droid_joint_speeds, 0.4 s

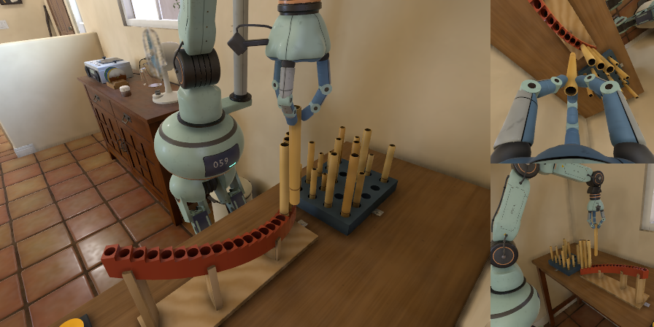R joints 11 14 87 2 72 -125, 480 -93 343, -1 0 -100, -40 92 1, 13, tips 0 -16 146, 12 7 146, -12 7 145. Torso joints 287. Base. Camera 780 -421 520, -69 50 -52, 62 79 -7

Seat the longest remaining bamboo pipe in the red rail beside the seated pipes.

[0.08, -0.08, 0.37, 0.01, -0.29, -0.09, 1.00, 0.000, 0.000, 0.000, 0.000, 0.000, 0.000, 0.000, 0.000, 0.000, 0.000, 0.000, 0.000, 0.000]
